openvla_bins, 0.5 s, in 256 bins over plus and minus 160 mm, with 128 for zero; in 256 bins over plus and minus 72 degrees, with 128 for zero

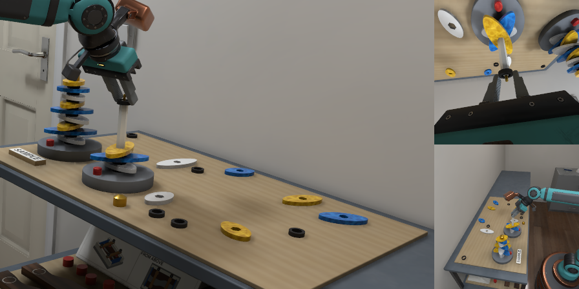R -189 -99 1284, 21 67 71, -87 -21 45, 27. Base. Camera 417, 11 -97 -23

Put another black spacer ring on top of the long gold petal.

122 181 140 128 128 128 42 128 128 128
